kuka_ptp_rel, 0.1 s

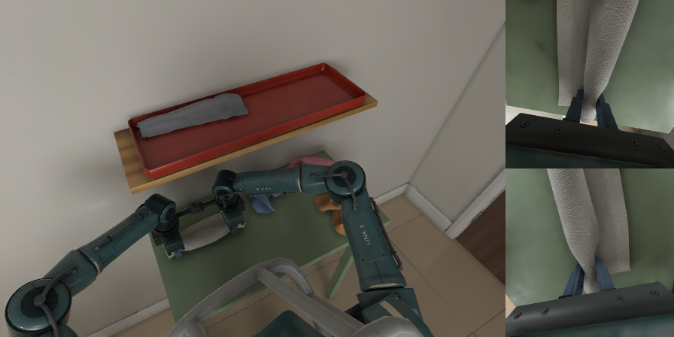R joints 105 21 -116 81 -72 73 -37, 522 -100 22, 0 0 -100, 100 1 0, 23. L joints 106 17 -117 78 110 -72 -35, 523 77 23, 0 1 -100, -100 0 0, 23. Torso joints 250. Base. Camera 53 44 836, 60 -29 -75, -44 -90 -1

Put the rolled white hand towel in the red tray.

R: PTP_REL {A1 0.01, A2 -0.06, A3 0.04, A4 -0.14, A5 0.05, A6 0.07, A7 -0.08}
R: GRIP(22.3)
L: PTP_REL {A1 -0.01, A2 -0.02, A3 0.03, A4 -0.12, A5 0.03, A6 -0.06, A7 -0.09}
L: GRIP(22.8)
